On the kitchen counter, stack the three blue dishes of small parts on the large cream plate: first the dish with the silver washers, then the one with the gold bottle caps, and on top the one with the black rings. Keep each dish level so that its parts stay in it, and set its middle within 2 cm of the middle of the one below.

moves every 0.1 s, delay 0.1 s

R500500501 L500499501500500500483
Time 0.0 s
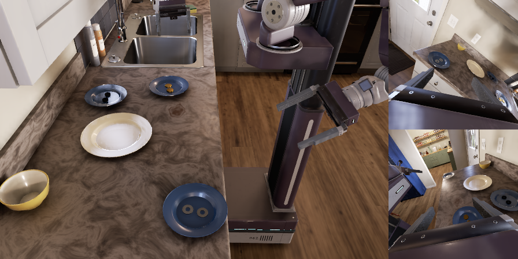C538 R477613539509547412400507494110e509532588 L559621398411543485470467590110e604534428

L495501499496501496500
L489504496490503490467
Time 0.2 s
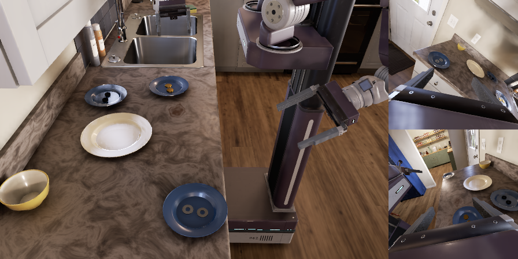C538 R477614539509547412400507494110e509532588 L559621398411543485470468590110e604534428

L482508493484506485500
L478512492480509481483
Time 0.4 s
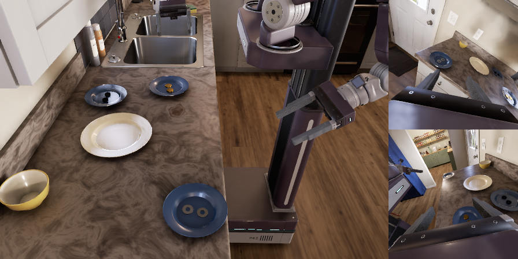C538 R478613539509547412400507494110e509532588 L556623396415550484470479593077e601531428

L476515491479511480500
L477516491480512480483
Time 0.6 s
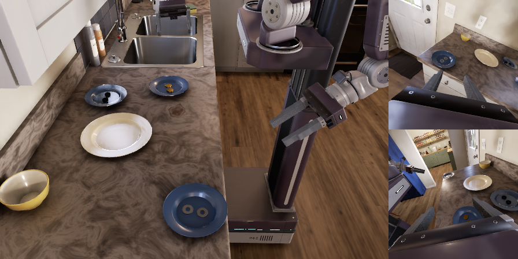C538 R477614540509547412400507494110e509532588 L551626394421559481475498597060e595527427

L478518491480514481500
L478520491479515482484
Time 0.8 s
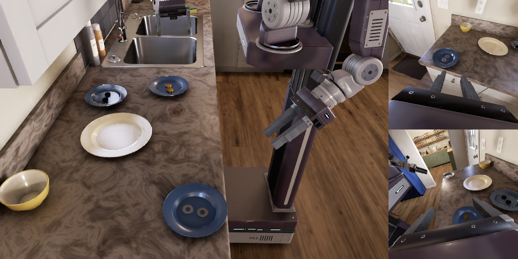C538 R477614540509547412400507494110e509532588 L546629392429567479485514598043e588524426

L477522491478517484500
L477524492478518487493
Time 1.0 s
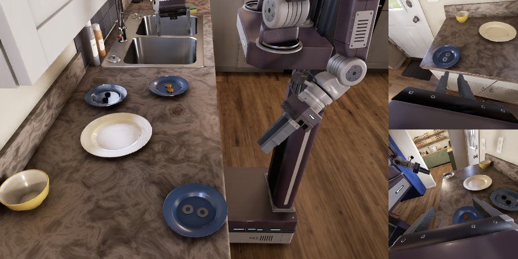C538 R477614540509547412400507494110e509532588 L541634390435572477500530595027e582524425

L478524491477518490500
L479525491476518493500
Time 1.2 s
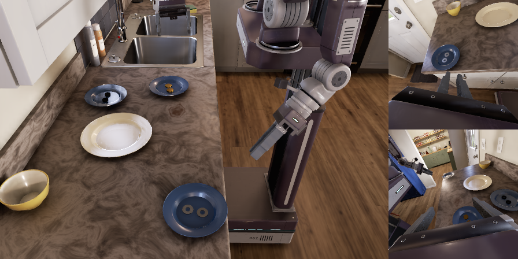C538 R477614540509547412400507494110e509532588 L536640388438574474516544588020e577526421

L479525491474518495500
L480524491473517497500
